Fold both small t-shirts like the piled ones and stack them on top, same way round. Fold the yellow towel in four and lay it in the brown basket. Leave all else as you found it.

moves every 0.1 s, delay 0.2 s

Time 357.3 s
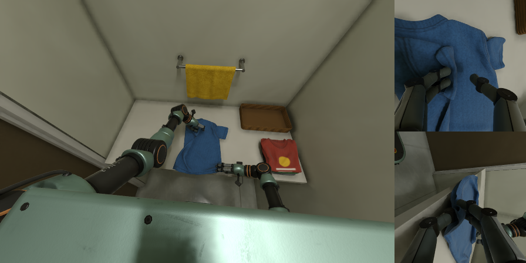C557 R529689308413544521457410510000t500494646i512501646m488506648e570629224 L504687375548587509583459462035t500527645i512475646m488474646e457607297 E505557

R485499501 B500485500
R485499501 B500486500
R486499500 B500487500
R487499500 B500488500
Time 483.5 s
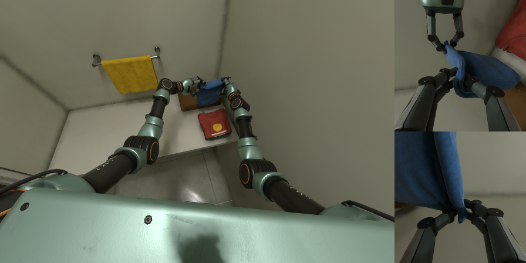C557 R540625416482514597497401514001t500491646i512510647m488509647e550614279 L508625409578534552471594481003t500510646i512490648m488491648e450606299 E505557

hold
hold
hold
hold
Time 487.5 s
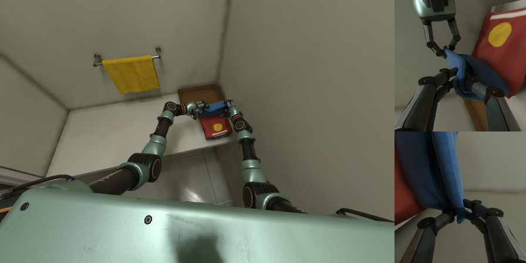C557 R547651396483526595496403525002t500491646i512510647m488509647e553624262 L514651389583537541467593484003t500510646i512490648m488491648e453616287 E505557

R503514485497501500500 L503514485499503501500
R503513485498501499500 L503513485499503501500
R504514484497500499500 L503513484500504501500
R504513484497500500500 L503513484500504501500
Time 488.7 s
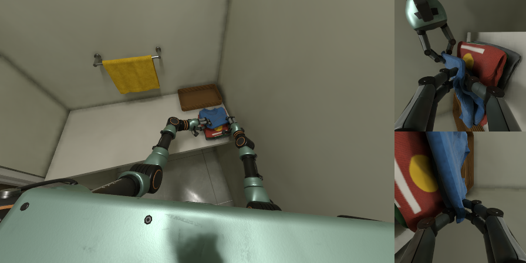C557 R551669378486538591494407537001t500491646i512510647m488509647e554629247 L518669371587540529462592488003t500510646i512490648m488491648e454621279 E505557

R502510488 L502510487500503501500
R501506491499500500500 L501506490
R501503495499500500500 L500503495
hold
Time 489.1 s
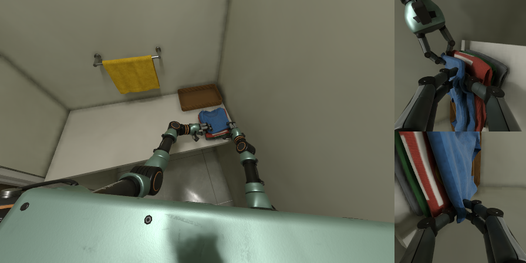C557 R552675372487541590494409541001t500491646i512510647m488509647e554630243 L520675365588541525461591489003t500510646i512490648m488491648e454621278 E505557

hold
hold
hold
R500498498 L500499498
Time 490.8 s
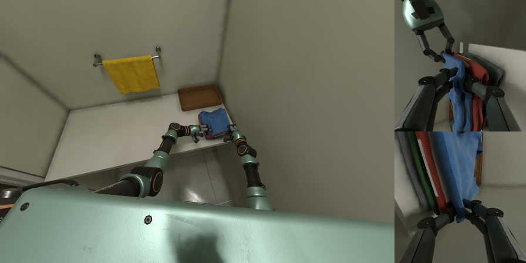C557 R553676369487542590494409542001t500491646i512510647m488509647e555630240 L520676364588541524461591489003t500510646i512490648m488491648e454622277 E505557

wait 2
R500498499t500531481i500476488m500475487 L500497498t500469481i500527485m500526486
R500496499500500499500t500520488i500485492m500485492 L500496498t500480488i500517490m500516491
R499496499t500500497i500501498m500501498 L500496498t500499497i500500497m500499497
R499496499t500487499i500511499m500512499 L500496499t500512500i500489499m500488499
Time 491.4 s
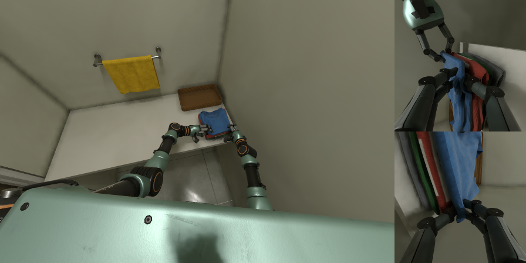C557 R553676369487542590494409542001t500491646i512510647m488509647e555630239 L520676364588541524461591489003t500510646i512490648m488491648e454622277 E505557

R500496499t500485500i500513501m500514500 L500496499t500514500i500488499m500486499
R500496499t500485500i500513501m500514500 L499496499t500514500i500488499m500486500
R500496499t500493500i500506500m500506500 L500496498t500506500i500494500m500494500
R499496499t500499500i500501500m500501500 L500496499t500501500i500498500m500499500
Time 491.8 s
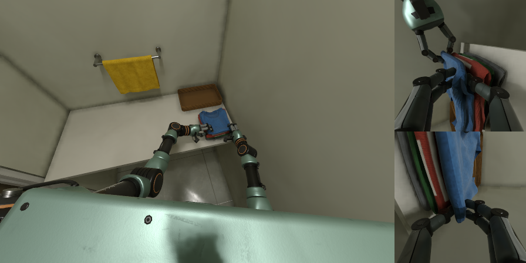C557 R553675369487542590493409542018t500482645i512517646m488517646e554630239 L520675364588541524461591489019t500519645i512483647m488483646e454622276 E505557

R499496499t500502500 L500495499i500501500
R499496499 Lt500498500
Li500501500
L500498499
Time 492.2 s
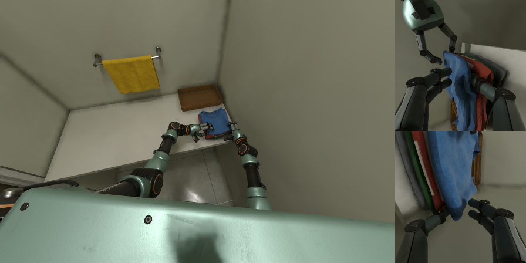C557 R553673369487542590493409542030t500476645i512523646m488523646e554630239 L520673364588541524461591489030t500524645i512477646m488477646e454622276 E505557

hold
hold
hold
R501499496 L496499497
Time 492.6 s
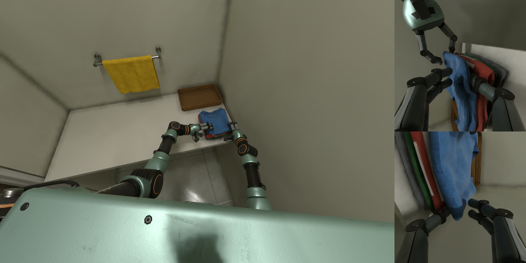C557 R553673369487542590493409542029t500476645i512522647m488522646e554630239 L520673364588541524461591489028t500523645i512478646m488478646e454622276 E505557

R501499492 L492499496
R502499487 L488500494
R502499484501501500500 L486500493
R503499482 L484500492
R503499482 L484498492
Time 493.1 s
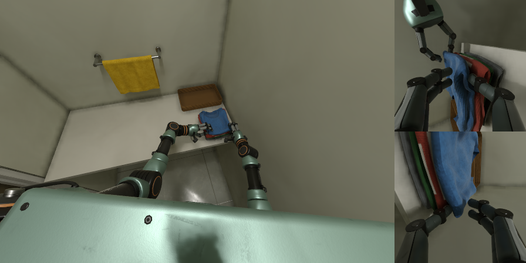C557 R554673366487542590493409542029t500477645i512522647m488522646e554630236 L517673363588541524460591489028t500523645i512478646m488478646e453623274 E505557

R502498483 L485497492499500499500
R501496484 L486496491
R501495484 L486495491
R501493484 L486494491
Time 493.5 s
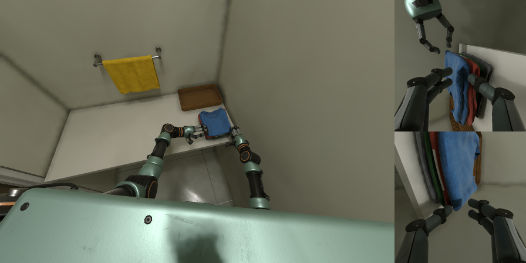C557 R555673359488542590494409541029t500477645i512522647m488522646e555631229 L511673360588541524461591489028t500523645i512478646m488478646e449625270 E505557

R501493484 L487492491
R501492485 L487491490
R500491485 L488491490
R500491485 L488491490
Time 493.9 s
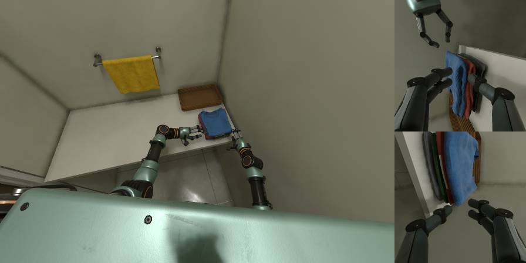C557 R555671353488542590494409541029t500477645i512522647m488522646e555630223 L505671357588541524461591488028t500523645i512478646m488478646e445627266 E505557

R500491485 L488492491
R500492486 L489492491
R500493488 L491493492
R500494492 L493494494
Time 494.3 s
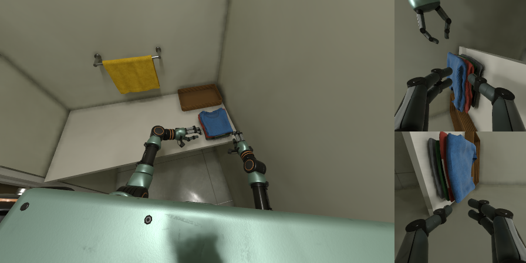C557 R555667347488542590494409541029t500477645i512522647m488522646e555629217 L500667353588541524461591488028t500523645i512478646m488478646e441629261 E505557

R500497495
hold
hold
hold
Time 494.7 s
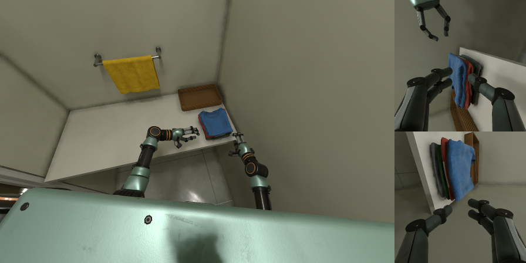C557 R555665344488542590494409541029t500477645i512522647m488522646e554628213 L497665351588540524461591488028t500523645i512478646m488478646e439629259 E505557

R500497499500500501500 L497498500497499498500
R500494499500500502500 L493496501494497496500
R499492499500501503500 L489494502490495494500
R499490499499502503500 L486494502488494492500
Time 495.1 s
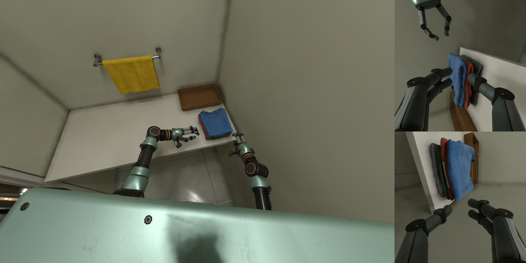C557 R555665344487542590495409541029t500477645i512522647m488522646e554628213 L497665351589540524463592486028t500523645i512478646m488478646e438629259 E505557

R498489499499502503500 L485493502486494491500
R498489499500501503500 L485493503486494491500
R499489499500501503500 L486492503486493491500
R500489498499502503500 L486493502486493491500
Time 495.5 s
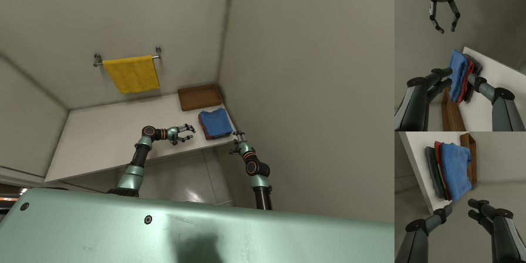C557 R555661344488542590499409542029t500477645i512522647m488522646e554628212 L491663353591534524475591466028t500523645i512478646m488478646e434629260 E505557

R499488498500502503500 L487493502486493491500
R498489498500501503500 L486493502487494491500
R499489499500501504500 L486493502487494491500
R500489499499502504500 L486493502486493491500
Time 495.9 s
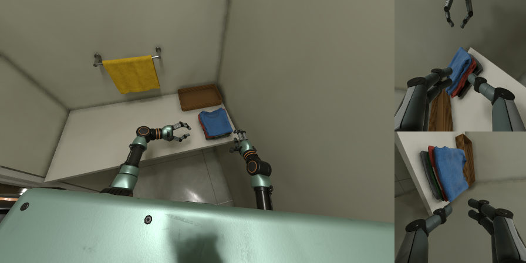C557 R554657343488542590504410543029t500477645i512522647m488522646e553628212 L485660354592528527490584447028t500523645i512478646m488478646e429628260 E505557

R499489499499502503500 L487493502486493491500
R499489499500501503500 L486493502486494492500
R499489499500501503500 L486493503486494491500
R499489499500502503500 L486493503486493491500
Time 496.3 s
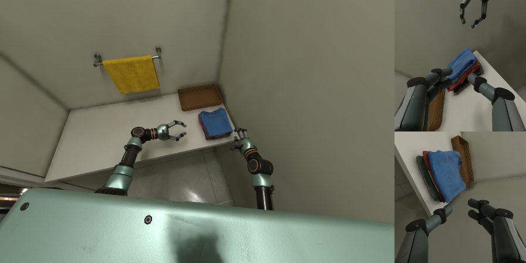C557 R554653343488542590509410543029t500477645i512522647m488522646e552628212 L480657356593522531506572431028t500523645i512478646m488478646e424627260 E505557

R499489499500502503500 L486493502486493491500
R499489499500501504500 L486493502486493491500
R499489499500501504500 L487492502487494491500
R499488499500501503500 L488493502487494492500
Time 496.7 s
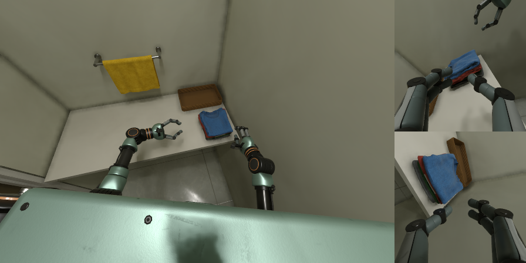C557 R554648343488542590515411543029t500477645i512522647m488522646e551628212 L474654357592517535521554419028t500523645i512478646m488478646e420626259 E505557

R500491499499501502500 L490494502489495494500
R500494499500501502500 L493496501493496495500
R500496499500501501500 L496497500496498497500
hold
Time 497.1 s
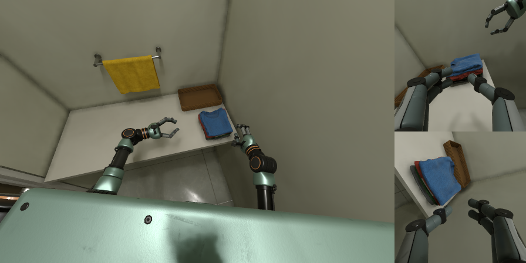C557 R553644343487542590519412544029t500477645i512522647m488522646e550628212 L469652359591515540533537413028t500523645i512478646m488478646e416626258 E505557

hold
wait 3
L502498498
hold
L501499499
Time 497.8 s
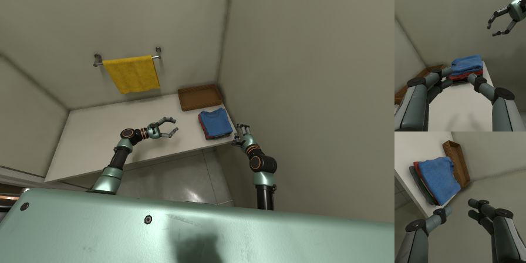C557 R553644343488542590520412544029t500477645i512522647m488522646e550628212 L468652359590514541534534412028t500523645i512478646m488478646e415625258 E505557

hold
hold
hold
B504504503
B511510508
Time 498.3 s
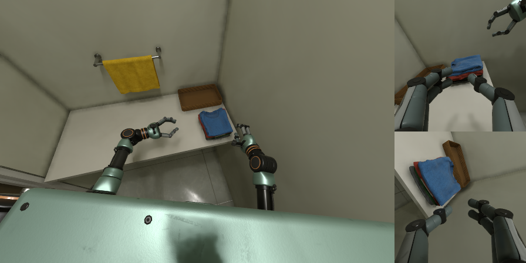C557 R553644343488542590520412544029t500477645i512522647m488522646e550628212 L468652359590514541534534412028t500523645i512478646m488478646e416625258 E505557

B521518514
B529525519
B536531524
B541537529
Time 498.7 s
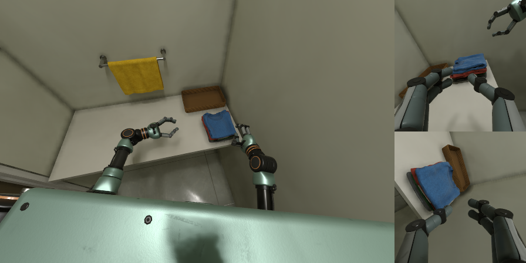C557 R552644344487541590520412543029t500477645i512522647m488522646e549628212 L468651360590514541534535413028t500523645i512478646m488478646e416626259 E505557

B545541532
B549545535
B551547537
B551547537
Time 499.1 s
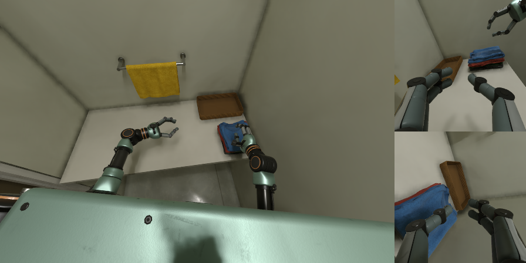C557 R553644344488542590520412544029t500477645i512522647m488522646e551628209 L468652359590514541534534412028t500523645i512478646m488478646e418625256 E505557

B552547536
B550545535
B547542533
B542539530
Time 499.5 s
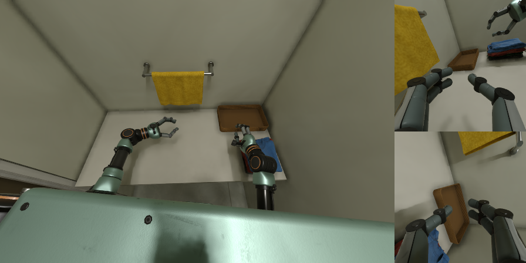C557 R553644343488542590520412544029t500477645i512522647m488522646e552628208 L468652359590514541534534412028t500523645i512478646m488478646e418625255 E505557

B536533525
B529526521
B522519516
B513512510
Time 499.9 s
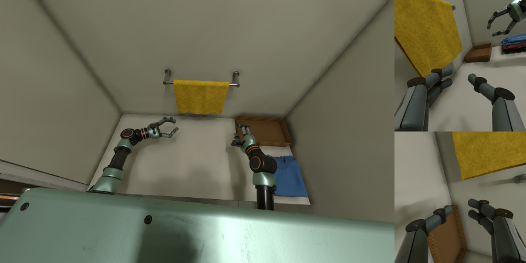C557 R553644343488542590519412544029t500477645i512522647m488522646e551628209 L469652358590514540534534412028t500523645i512478646m488478646e418625255 E505557

hold
hold
hold
hold
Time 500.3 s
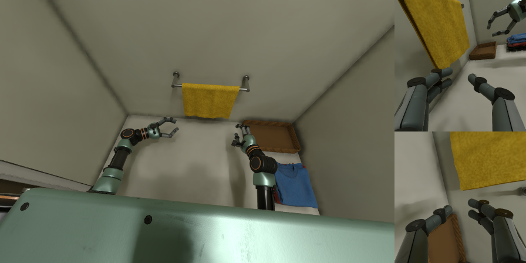C557 R553644343488542590520412544029t500477645i512522647m488522646e550628211 L469652358590514540534534412028t500523645i512478646m488478646e416625256 E505557

hold
hold
hold
hold
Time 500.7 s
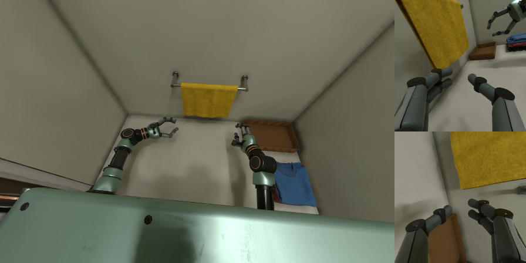C557 R553644344488542590520412544029t500477645i512522647m488522646e549628213 L468652359590514541534534412028t500523645i512478646m488478646e416625258 E505557

R501499497
hold
Rt500499500i500501500m500501500 Lt500501500i500499500m500499500
R501500500499499502500 L500499501
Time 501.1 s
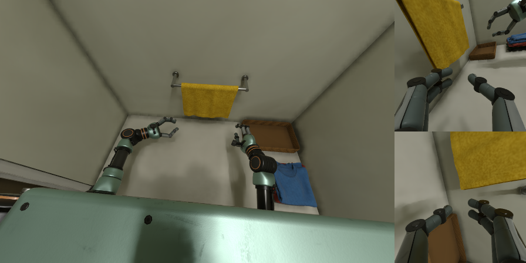C557 R553644343488542590520412544029t500477645i512522647m488522646e549628212 L468652359590514541534534412028t500523645i512478646m488478646e416626258 E505557

R501500501497497505500 L500499502499500499500
R503501502495495508500 L500499503498500499500
R504502503493493511500 L500499504497499498500
R504502503492492513500 L500500505497499498500
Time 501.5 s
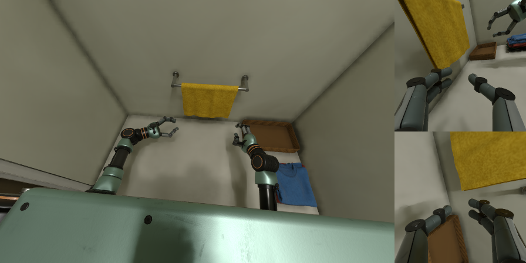C557 R553644344483544588522414547030t500476645i512523647m488523646e553628213 L468652360590514540534533412030t500524645i512477646m488477646e416625258 E505557

R504502503491492514500 L500500506497499498500
R504502504491492514500 L499499506497500498500
R504502505491493513500 L498499506496500497500
R503502506491494513500 L498499506496499497500
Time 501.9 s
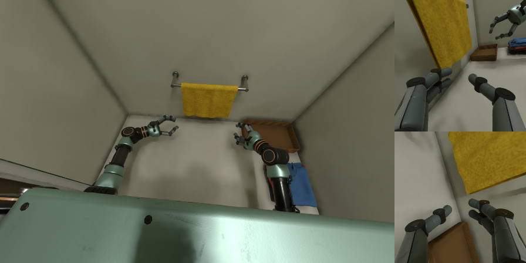C557 R554646345465549580532426559030t500476645i512523647m488523646e570629219 L468652362590513541536528411030t500524645i512477646m488477646e416625261 E505557

R503502506491494514500 L499499506497499498500
R504503507491494515500 L499500506497499498500
R505503508491495515500 L499500507496500498500
R504503509492495515500 L499499507496500497500
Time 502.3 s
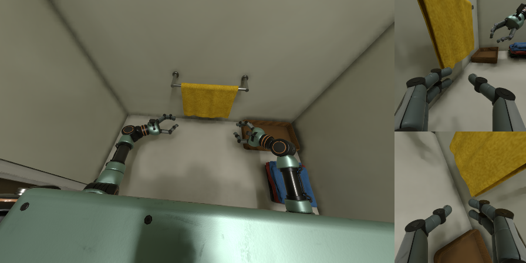C557 R555647348449550570539441571030t500476645i512523647m488523646e582627226 L467652365591512541538522410030t500524645i512477646m488477646e417624264 E505557

R504503510492496515500 L499499506496499498500
R504503511492497515500 L498499506496499498500
R504503512493497516500 L498499507496499498500
R504504513494498517500 L498500507497499497500
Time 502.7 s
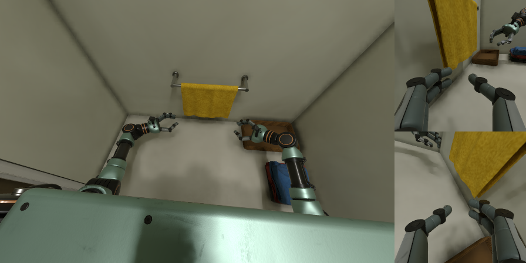C557 R556649352434545561546460579030t500476645i512523647m488523646e588625235 L467652368591511541539515409030t500524645i512477646m488477646e418624267 E505557

R504504515495499517500 L499500507497499497500
R503504515495500516500 L499500507496499497500
R503504516496501517500 L498498507496500498500
R503504516497502517500 L498499507496500498500
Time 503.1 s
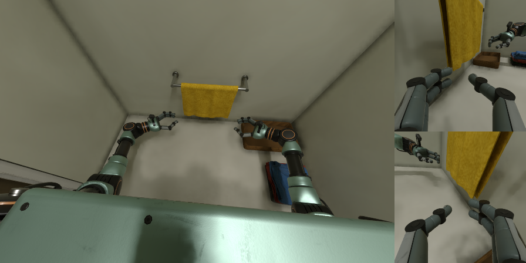C557 R558650358423532556551478583030t500476645i512523647m488523646e588624246 L466652371590510541541509409030t500524645i512477646m488477646e419623271 E505557

R504504517498502517500 L498499507496499498500
R503503514498502514500 L499499506497499497500
R502502510499502511500 L499499504498499498500
R501501505500502507500 L499499502
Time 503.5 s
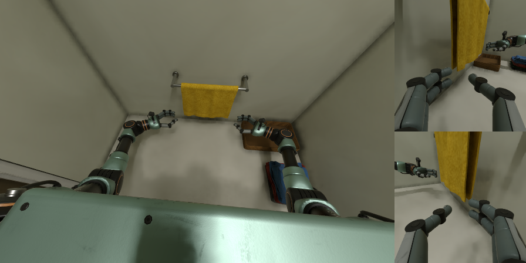C557 R559652365419515556556495583030t500476645i512523647m488523646e586621257 L466652375590509542542502409030t500524645i512477646m488477646e420621275 E505557

L499499499499500500500
hold
hold
R500499499
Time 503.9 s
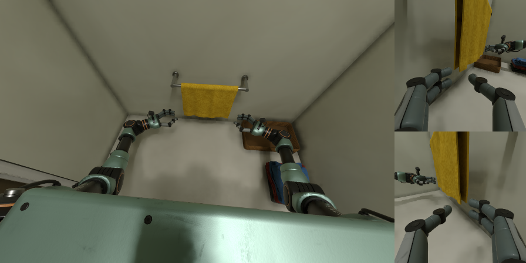C557 R560652367419508558558500582030t500476645i512523647m488523646e585620262 L465652376590509542542500409030t500524645i512477646m488477646e420620276 E505557

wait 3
L499499499
hold
hold
L501499499
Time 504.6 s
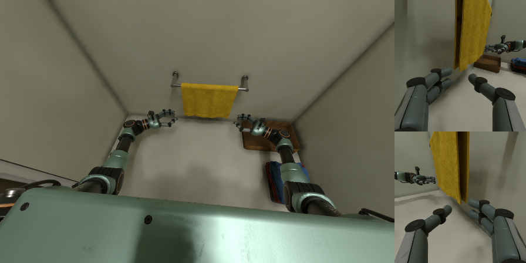C557 R560652367419508558558500582030t500476645i512523647m488523646e585620262 L465653376590509542542500409030t500524645i512477646m488477646e420620277 E505557

R498499500 L502499500
R497499501 L504499501
R495499503500500501500 L506499502501500499500
R494499504 L508499503
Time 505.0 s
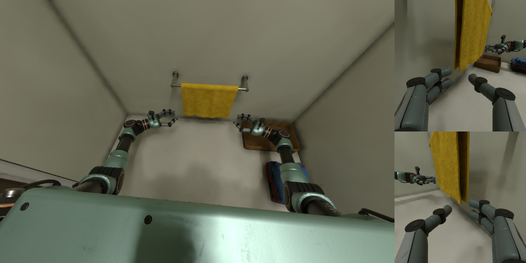C557 R559652367419509558558500582030t500476645i512523647m488523646e585620262 L465653376590509542542500409030t500524645i512477646m488477646e420620277 E505557

R494499504501500501500 L510499504501500499500
R494499504 L510499504
R494499504501500501500 L509499503500500499500
R494499504 L508498503501500499500
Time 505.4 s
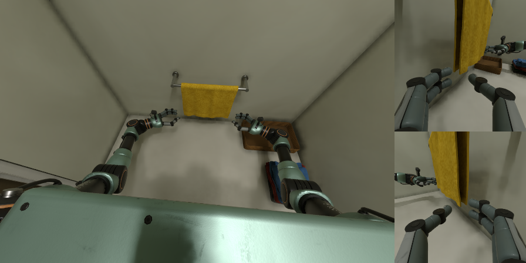C557 R557653369419507558558500582030t500476645i512523647m488523646e583619264 L469653378591507542542500409030t500524645i512477646m488477646e422620279 E505557

R493498503 L509499503501500499500
R492498503500500501500 L509499502
R491499502 L510499501
R492499501 L510499501500500499500
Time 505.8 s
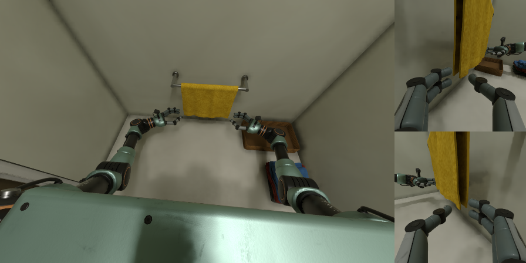C557 R555653371419506558558500582030t500476645i512523647m488523646e582619266 L473653380591506542542500409030t500524645i512477646m488477646e425619281 E505557

R491499500 L510499500
R490499500 L509499499
R490499500 L510498498
R490499500 L510498497
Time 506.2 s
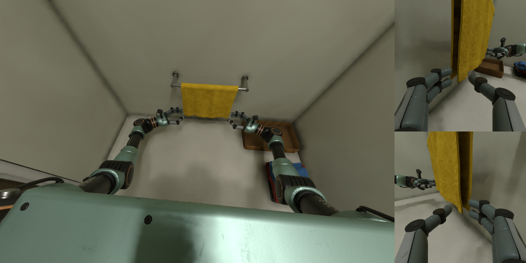C557 R551653372418505558558500582030t500476645i512523647m488523646e580619267 L477653380591505542542500409030t500524645i512477646m488477646e428619282 E505557

R490499499 L510499497
R490498499 L510499498
R490498500 L510499498
R490499500 L510499498
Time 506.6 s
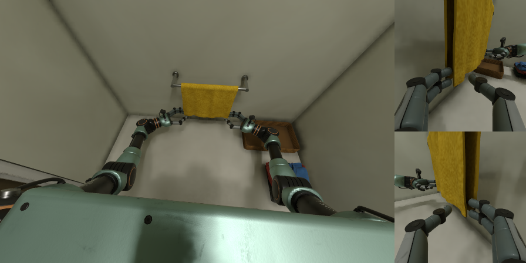C557 R547653373419506558558501582030t500476645i512523647m488523646e577620267 L481653380591505542542500409030t500524645i512477646m488477646e430620281 E505557

R491499499 L508499498
R494499499 L505499498
L502499498
L501499499
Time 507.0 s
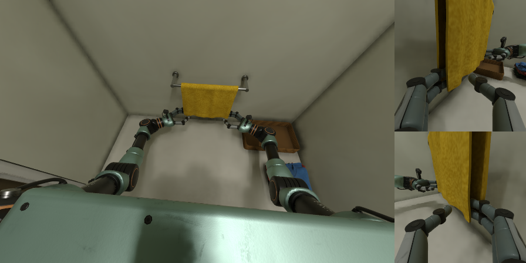C557 R543653373419506558558500582030t500476645i512523647m488523646e575621266 L485653379591505542542500409030t500524645i512477646m488477646e432621280 E505557

hold
hold
Rt500504500i500496500m500496500 Lt500496500i500504500m500503500
Rt500505500i500495500 Lm500504500
Ri500495500m500496500 Lt500496500i500504500
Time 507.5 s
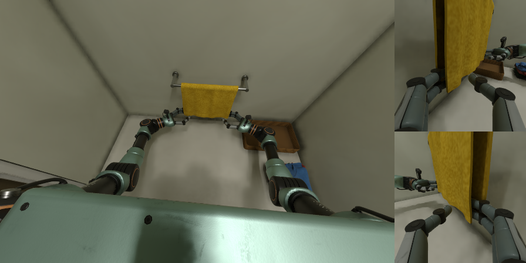C557 R543653373419506558558500582030t500476645i512523647m488523646e575621266 L485653379591505542542500409030t500524645i512477646m488477646e432621280 E505557

Rt500505500i500495500m500495500 Lt500496500i500504500m500504500
Rt500505500i500495500 Lt500496500i500504500m500504500
Ri500495500m500496500 Lt500496500i500504500m500504500
Rt500505500i500495500m500495500 Lt500496500i500505500m500504500
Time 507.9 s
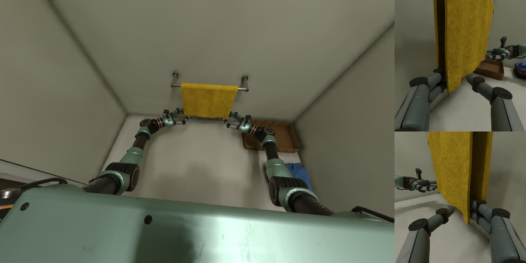C557 R543653373419506558558500582019t500481645i512517647m488518646e575621266 L485653379591505542542500409020t500519645i512482646m488481646e432621281 E505557

Rt500505500i500495500 Lt500496500i500504500m500504500
Ri500495500m500495500 Lt500496500i500505500m500504500
Rt500505500i500495500m500495500 Lt500496500i500505500m500504500
Rt500505500i500495500m500495500 Lt500496500i500505500m500504500
